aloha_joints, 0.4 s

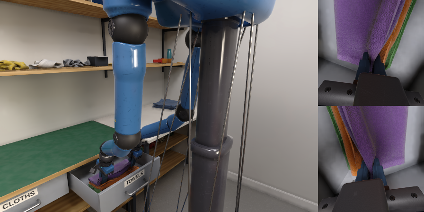R joints -21 1 64 -8 -50 -65, 442 -105 718, 29 -1 -96, 96 0 29, 13. L joints -20 1 64 -7 -49 -66, 443 109 717, 29 0 -96, -96 0 -29, 12. Torso joints 796. Base. Camera -374 634 1383, 61 -75 -25, -78 -63 1
[-0.343, 0.017, 1.121, -0.128, -0.861, -1.160, 0.12, -0.359, 0.019, 1.121, -0.140, -0.870, -1.134, 0.14, 0.796, 0.000, 0.000, 0.000]

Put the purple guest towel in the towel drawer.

[-0.337, 0.022, 1.127, -0.108, -0.895, -1.178, 0.25, -0.354, 0.025, 1.125, -0.126, -0.906, -1.149, 0.25, 0.796, 0.000, 0.000, 0.000]
